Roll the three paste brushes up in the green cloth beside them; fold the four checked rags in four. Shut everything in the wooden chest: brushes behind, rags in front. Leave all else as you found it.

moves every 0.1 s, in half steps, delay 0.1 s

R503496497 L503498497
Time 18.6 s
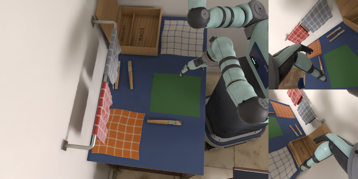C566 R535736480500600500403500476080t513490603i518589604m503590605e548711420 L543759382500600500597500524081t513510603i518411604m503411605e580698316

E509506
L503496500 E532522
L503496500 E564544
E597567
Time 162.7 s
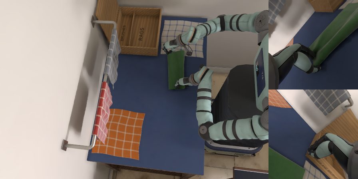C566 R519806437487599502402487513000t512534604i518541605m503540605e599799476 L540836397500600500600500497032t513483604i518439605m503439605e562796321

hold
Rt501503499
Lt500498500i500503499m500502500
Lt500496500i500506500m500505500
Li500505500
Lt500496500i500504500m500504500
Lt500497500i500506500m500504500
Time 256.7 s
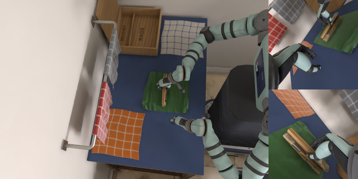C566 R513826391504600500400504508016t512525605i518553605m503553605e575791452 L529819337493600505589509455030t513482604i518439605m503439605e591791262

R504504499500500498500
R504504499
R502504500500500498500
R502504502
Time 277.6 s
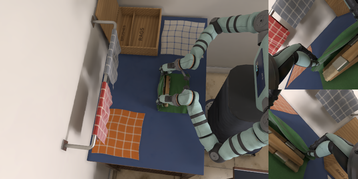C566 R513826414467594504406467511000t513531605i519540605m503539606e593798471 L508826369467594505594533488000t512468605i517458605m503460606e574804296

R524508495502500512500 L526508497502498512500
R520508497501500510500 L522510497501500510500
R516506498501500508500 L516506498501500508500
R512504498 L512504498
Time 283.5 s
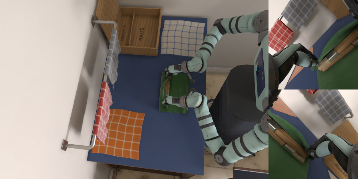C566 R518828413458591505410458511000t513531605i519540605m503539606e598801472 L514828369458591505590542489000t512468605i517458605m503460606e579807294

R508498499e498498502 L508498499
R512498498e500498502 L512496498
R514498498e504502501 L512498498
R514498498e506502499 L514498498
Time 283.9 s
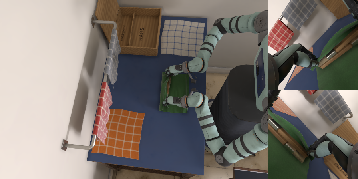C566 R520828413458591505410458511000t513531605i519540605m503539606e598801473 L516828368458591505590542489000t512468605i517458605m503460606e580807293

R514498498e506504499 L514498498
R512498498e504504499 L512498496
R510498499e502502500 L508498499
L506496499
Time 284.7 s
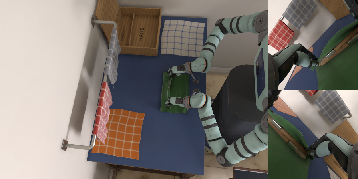C566 R523829412458591505410458511000t513531605i519540605m503539606e600802473 L518829368458591505590542489000t512468605i517458605m503460606e582808293

hold
hold
hold
hold
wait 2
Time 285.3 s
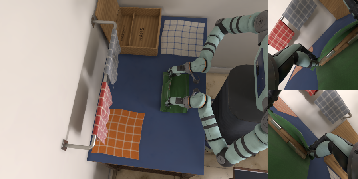C566 R523829412458591505410458511000t513531605i519540605m503539606e600802473 L518829368458591505590542489000t512468605i517458605m503460606e582808293

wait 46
Rt501516494i498492496m500496497 Lt502484495i500510496m501503498
Rt500507497i499501500m500504499 Lt501493497i501501499m501497499
Rt500498499i499509500m500511499 Lt501503499i500492501m500490500
Rt500495500i499512501m501512500 Lt500506499i499490500m500489500
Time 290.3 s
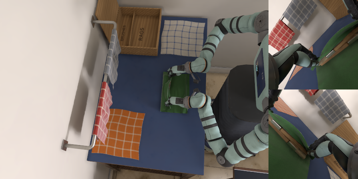C566 R523829412458591505410458511000t513532604i519544605m503543605e600802473 L518829368458591505590542489000t512468605i518456606m503456605e582808293

Rt500493500i499510499m501510500 Lt500507499i499489499m500490500
Rt500496500i499505500m500505500 Lt500505500i500494499m501496500
Ri500501500 Lt500502500i500498500
hold
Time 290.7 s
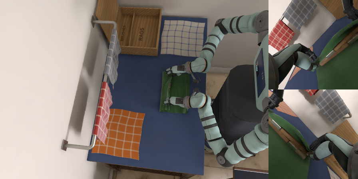C566 R523829412458591505410458511013t513527604i518553605m503553605e600802473 L518829368458591505590542489014t513474604i518447605m504448605e582808293

R504498499 L504498499
L506498499
R504498499 L506498499
R504498499 L506500499
R504498499 L506500499
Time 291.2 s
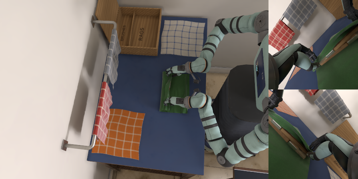C566 R523829412458591505410458511013t513527604i518552606m503553605e600802473 L519829368458591505590542489014t513474604i518448605m504448605e583808292

R506500499 L506498499
R508500499 L506498499
R508498499
R508498499 L506500499
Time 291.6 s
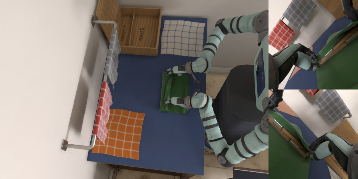C566 R524829412458591505410458511013t513527604i518552606m503553605e601803473 L520829368458591505590542489014t513474604i518448605m504448605e583809292

R510500499 L508500499
R512500496 L508498499
R512498496 L510498501
R514498496 L512500500
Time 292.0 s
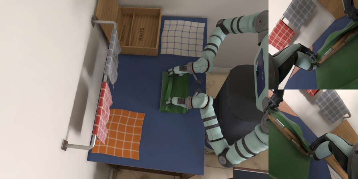C566 R526830412458591505410458511013t513527604i518552606m503553605e603804473 L521830368458591505590542489014t513474604i518448605m504448605e584809292

R516498496 L514500500
R516500496 L514500500
R514504496 L512502500500500498500
R511506494500500498500 L510506501499500496500
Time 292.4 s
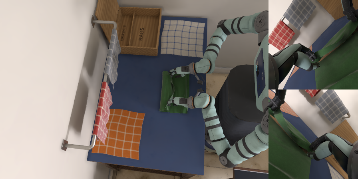C566 R529830411458591505410458511013t513527604i518552606m503553605e605805472 L524830368458591505590542489014t513474604i518448605m504448605e586810292

R511506494499500496500 L510508501499500496500
R514506496499500494500e500500498 L512506498499500494500
R516504498499500492500 L514504498499500492500
R518500500499500490500 L518500498499500490500
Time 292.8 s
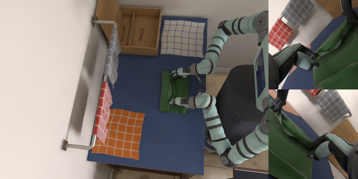C566 R532832410462592504408461511013t513527604i518552606m503553605e605805472 L526832368462593505592538489014t513474604i518448605m504448605e588811293

R520496499498500486500 L520496495498500488500e502500500
R520488499498500484500 L520488495498502486500
R518478500498500482500 L519478493498500482500
R516472500498500482500 L517472494497500480500
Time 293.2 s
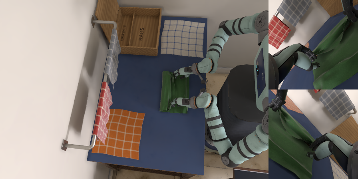C566 R536831410472596503405472512013t513527604i518552606m503553605e607806471 L530831367472596504595529488014t513474604i518448605m504448605e589812293

R514468500500500482500 L516468496497500480500
R512472500500500484500 L514472496498500484500
R508480501498500488500 L510480497497500490500
R506486501 L506488497497500494500
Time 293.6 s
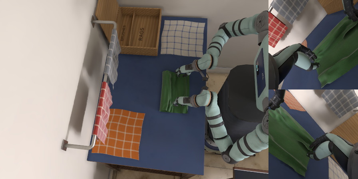C566 R539826410485599502402484512013t513527604i518552606m503553605e606808468 L534826366485599503598516488014t513474604i518448605m504448605e590814298

hold
L502496500
hold
Rt500499500i500501500 Li500499500m500499500
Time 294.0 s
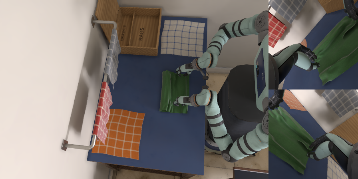C566 R539825411486599501402486512013t513527604i518552606m503553605e606808468 L534825366486599502598514488014t513474604i518448605m504448605e590814299

Rt500493500i500506500m500506500 L504498499t500506500i500494500m500493500
R504500499500500498500i500507500 L504500499500500498500i500493500
R506502499499500496500i500505500 L506502497i500495500
R508504499499500494500e496500501 L510502497499500496500t500503500
R510506499499500494500m500501500e498500500 L512504496499500494500
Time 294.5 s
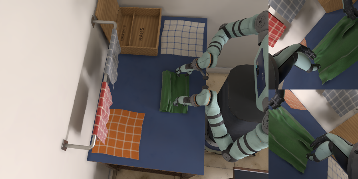C566 R540826410488599501401488512025t513520604i518559606m503558605e606808468 L535826366488599502598512488026t513479604i518441605m504441605e591815299

R512506498499500494500e502502498 L512506496499500492500
R512504498499500492500 L512506496499500492500
R512506498499500492500 L512506496499500492500
R510508499499500494500 L510508497499500494500e502500500
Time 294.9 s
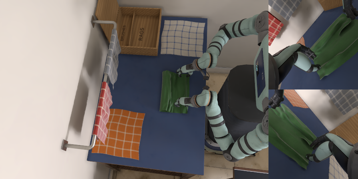C566 R543828410494600500401494512026t513520604i518559606m503559605e607809467 L538828365494600501599506487027t512480604i518441605m504441605e592816300

R510508499499500494500 L510508497499498494500e500498498
R508510499501500494500 L508510499499498494500e502500500
R506510499499500496500 L506512499499500496500
R506510499499500496500 L506510499499502496500
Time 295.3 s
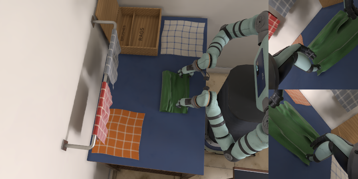C566 R544830410498600500401498512026t513520604i518559606m503559605e608809467 L539831365498600501599502488027t512480604i518441605m504441605e593815299

R504512499 L504510499
R504512499 L502512500
R504512499 L502512500
R502510500 L504512499
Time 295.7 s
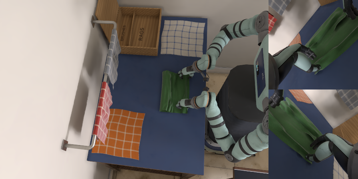C566 R545834410500600500401500512026t513520604i518559606m503559605e608809467 L540834365500600500599500487027t512480604i518441605m504441605e593815298

R502510500 L502510500
R502508500 L502508500
R502504500 L502504500
L502502500
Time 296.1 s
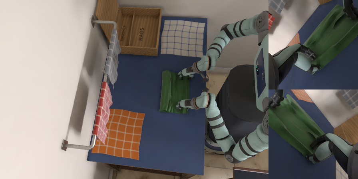C566 R545836410500600500401500512026t513520604i518559605m503559605e609809468 L540836365500600500599500487027t512480604i518441605m504441605e594815297

R502500500
hold
Lm499500500
R500500500500500498500
hold
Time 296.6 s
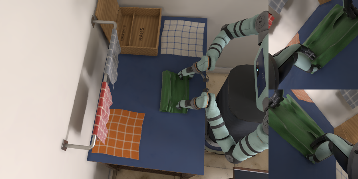C566 R545836410500600500401500512026t513520604i518559605m503559605e609809468 L540836365500600500599500487027t512480604i518441605m503441605e594815297

hold
Ri499501500
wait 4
Lm501499501
Ri500502500
Lt501500501
Rt500503500i501498500m500497500 Lt500497500i500503500m500503500
Rt500504500i501496500m500496500 L500500500t500495500i500505500m500505500
R500500500t500504500m500496500 L498500500t500494500m500505500
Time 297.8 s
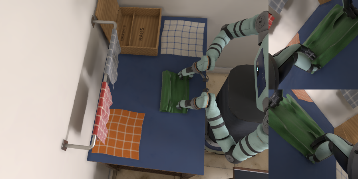C566 R545836410500600500401500512023t513522604i518558605m503557605e609809468 L540836365500600500599500487023t513479605i518443605m504443605e594815297

Rt500504500i500496500m500496500 L498500500i500505500m500505500
R500500498i500496500m500496500 L498500500t500495500i500505500m500505500
R500500498t500503500m500496500 L498500500t500495500i500505500m500505500
R500500500t500503500i500496500m500496500 L498500498t500494500i500505500m500505500
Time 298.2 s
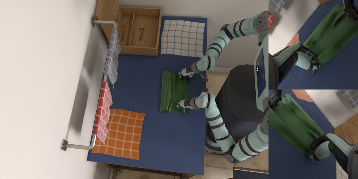C566 R544836410500600500401500512014t513525604i518553605m503552605e608809468 L539836365500600500599500487012t512474605i518449605m504449605e593815297

R500500500t500504500i500496500m500496500 L498500498t500494500i500505500m500505500
R500500500t500504500m500496500 L498500500t500494500i500506500m500505500
R500500500t500504500i500496500m500496500 L498500500t500493500i500506500m500505500
R498500500t500504500i500496500m500496500 L498500500t500493499i500506499m500505499
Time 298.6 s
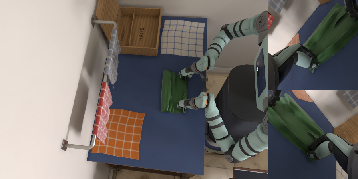C566 R544836410500600500401500512006t513529604i518549605m503548605e608809468 L539836365500600500599500487001t512468605i518455606m504455606e593815297

Rt500504500i500496500m500495500 Lt500492499i500507498m500506499
Rt500504500i500496500m500495500 Lm500505500
Rt500504500i500496500m500495500 Lt500495499i500502500m500503500
Rt500505500i500496500m500495500 Lt501490497i499505498m500502498
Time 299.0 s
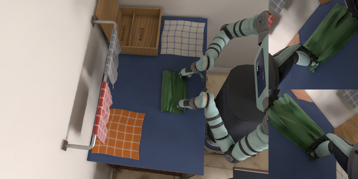C566 R544836410500600500401500512000t513532605i518545605m503542605e608809468 L538836365500600500599500487000t512468606i518456606m504459606e593815298

Rt500506500i500495499m500495500 Lt501485496i499508497m500503498
Rt500504500i500494499 Lt502483494i499510496m500504497
Rt500505498i499497499m500498499 Lm500504498
Rt500511497i499494498m501496498 Lt501482494i498510496m500505498
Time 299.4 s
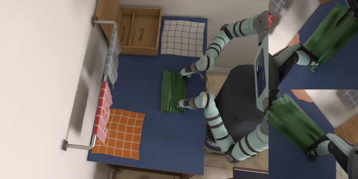C566 R543836410500600500401500512000t513532606i519542606m503540606e608809468 L538836365500600500599500487000t513468606i519458606m503459605e593815298

Rt501516495i498492497m501494497 Lt501481494
Rt501517495i499492497
Rt501517494 Li499510496
R502500500t501520493i499489496m501493497 L500498498500500498500t502478493i499512495m501505497
R502498500 L500496498
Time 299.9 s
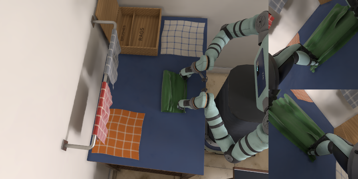C566 R544836410500600500401500512000t513533606i518542606m503540606e608809468 L538836365500600501599500488000t512467606i520458605m503459605e593815298

R500490500500500498500m501493496 L498490500500500498500m501506497
R498484500499500496500 L498482500500500498500
R496478501499500496500t501520493 L496476501499500496500
R494476499499500496500 L494476501499500496500t502477493
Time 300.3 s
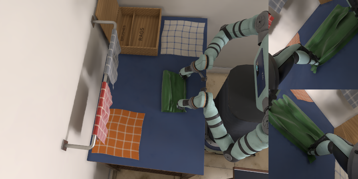C566 R543833410503600500401503512000t514533606i519542606m505540607e607809467 L537833365503600500599497488000t513467606i522460605m503460605e592815300

R492476499499500496500 L494478501499500494500
R490478501499500494500e479492495 L490478501499500494500
R488478502499500494500 L488478502499500494500
R486478502499500494500 L490480501499500494500
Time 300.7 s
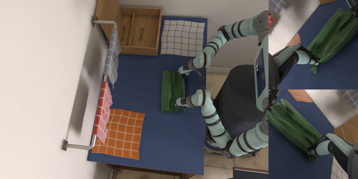C566 R541829410507600499401507512000t514533606i519543606m505540607e603808465 L535829365507600500599493487000t513467606i522460605m503460605e590815304

R488480502499500494500 L490480501499500494500e482494516
R490482501499500494500 L490480501497500494500
R492484501 L492484499
R496488501500500498500 L494488501500500498500
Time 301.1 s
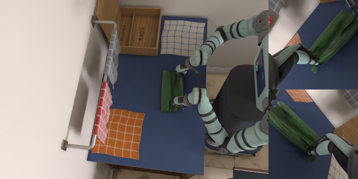C566 R538825411511599498401511512000t514533606i519543606m505540607e599807463 L533825365511599499599488488000t513467606i522460605m503460605e587814308

R498492500
hold
hold
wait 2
R498496500500500498500 L498494500500500498500
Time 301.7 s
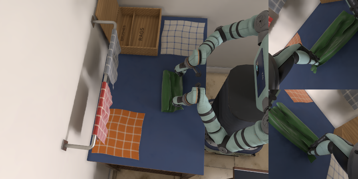C566 R537825411512599498401512512000t514533606i519543606m505540607e599807463 L532825366512599499598488488000t513467606i522460605m503460605e586814309

R494494501 L494492501
R488492502499500496500 L488492502499500496500
R484488502499500494500 L484490502499500494500
R482486502501500494500 L480486503499500494500e475486509
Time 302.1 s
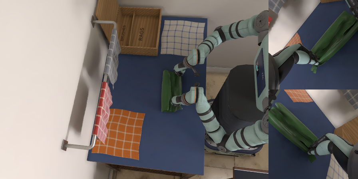C566 R535824411514599498402515512000t514533606i519543606m505540607e596806462 L530824366515599499598485488000t513467606i522460605m503460605e584813311

R480486501499500494500 L478486501499500494500e468482502
R478488501499500494500 L478486501499500494500e466480500
R478488503499500494500 L478488503499500494500e468480502
R478488503499500494500 L476490503499500494500e472480506
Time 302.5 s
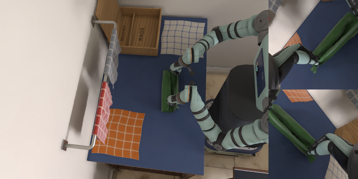C566 R530822412520598498403520512000t514533606i519543606m505540607e591803460 L525822366520598498597480488000t513467606i522460605m503460605e577809312

R478492503499500492500 L476492503499500494500e475484509
R476494503499500492500 L478494503499500494500e477484511
R476496503499500494500 L478494501499500492500
R476496503499500494500 L476496503499500492500
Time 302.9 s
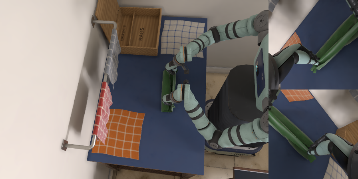C566 R525821412526597497404526512000t514533606i519543606m505540607e586800458 L520821367525597497596474488000t513467606i522460605m503460605e572805314

R478500503499500494500 L476498503499500494500
R478502503499500492500 L478502503499500494500
R478506503499500492500 L480506503499500492500
R480508503499500494500 L480508503499500492500
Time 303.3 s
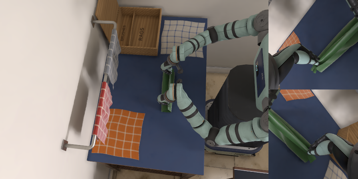C566 R520821413532595496406532511000t514533606i519543606m505540607e582797456 L514822368532595496594468488000t513467606i522460605m503460605e568802317

R480508503499500494500 L480510501499500494500
R480510503499500492500 L480510503501498494500
R484514502499500492500 L482512502499500492500
R486514502499500494500 L486512500499500494500
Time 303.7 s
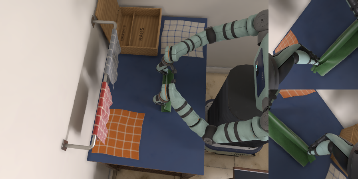C566 R515824414538593495408538511000t514533606i519543606m505540607e579795454 L509825368538593496592462489000t513467606i522460605m503460605e564798319

R488512502499500494500 L488514500499500494500
R492508501499500496500 L492510501499500496500
R496504499500500498500 L496504501500500498500
R500500500 L500500500
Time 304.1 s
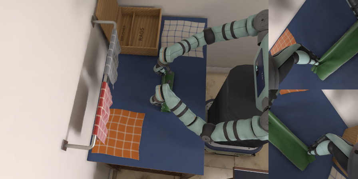C566 R512828414542591495410542511000t514533606i519542606m505540607e577793452 L507828369542591495590458489000t513467606i522460605m503460605e563797320

R502498500
hold
hold
R500498500
L500498500
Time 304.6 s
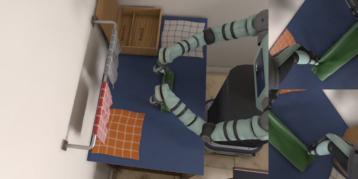C566 R512828414542591495410542511000t514533606i519542606m505540607e577793452 L507828369542591495590458489000t513467606i522460605m503460605e563797320

R498498500 L498498500
R494498501 L496498501
R494498501 L496498501
R494498501 L496500501
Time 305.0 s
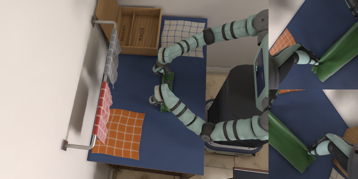C566 R511828414542591495410542511000t514533606i519542606m505540607e576793451 L505828369542591495590458489000t513467606i522460605m503460605e562796320

R494498501 L494500501
R496498501 L496498499
R498498500 L498498500
R498498500 L500498500
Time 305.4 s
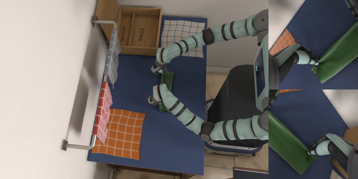C566 R509829414542591495410542511000t514533606i519542606m505540607e576792451 L504829369542591495590458489000t513467606i522460605m503460605e562795321

hold
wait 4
L502496498
hold
hold
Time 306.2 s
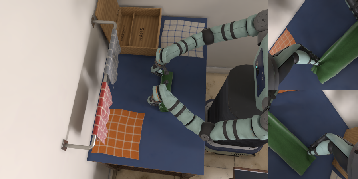C566 R509829414542591495410542511000t514533606i519542606m505540607e575792451 L504829369542591495590458489000t513467606i522460605m503460605e562795321

hold
R502498500
R500498500 L500498500
R498498500 L498500500
R496500501 L496500501
R496500501 L496498501
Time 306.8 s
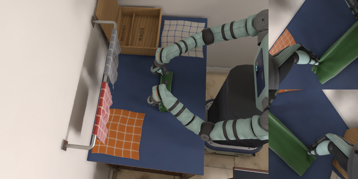C566 R508829415542591495410542511000t514533606i519542606m505540607e575792450 L503829369542591495590458489000t513467606i522460605m503460605e561795321

L498498500
L500498500500500500500
R502496500
hold
